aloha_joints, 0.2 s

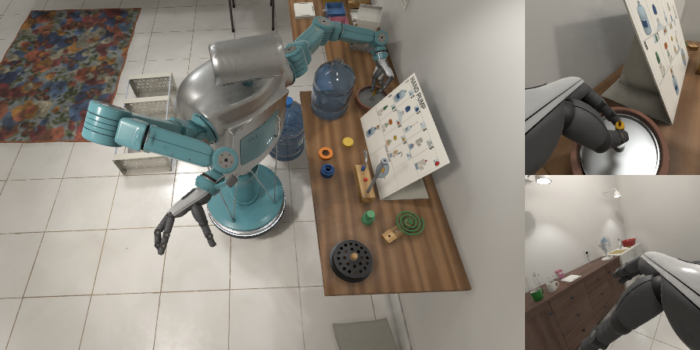R joints 19 141 11 138 -104 107 2, 392 -474 426, 64 -57 -51, -53 -81 24, 96, tips 15 -12 123, 21 106 124, 4 106 125. L joints 128 116 -124 67 137 -71 -39, 299 613 72, 7 -62 -78, -99 -13 1, 4, tips 16 -31 124, 17 -55 125, 7 -45 63. Torso joints 211. Base. Camera 701 -508 1153, -37 35 -86, 72 70 -3
[2.234, 2.016, -2.169, 1.174, 2.394, -1.237, -0.684, 0.04, 0.016, -0.031, 0.124, 0.017, -0.055, 0.125, 0.007, -0.045, 0.063, 0.330, 2.456, 0.193, 2.415, -1.824, 1.864, 0.027, 1.00, 0.015, -0.012, 0.123, 0.021, 0.106, 0.124, 0.004, 0.106, 0.125, 0.211, 0.000, 0.000, 0.000]

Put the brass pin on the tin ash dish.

[2.249, 2.013, -2.198, 1.163, 2.402, -1.230, -0.701, 0.00, 0.017, -0.041, 0.122, 0.018, -0.046, 0.122, 0.007, -0.045, 0.063, 0.330, 2.456, 0.192, 2.415, -1.824, 1.864, 0.027, 1.00, 0.015, -0.012, 0.123, 0.021, 0.106, 0.124, 0.004, 0.106, 0.125, 0.211, 0.000, 0.000, 0.000]
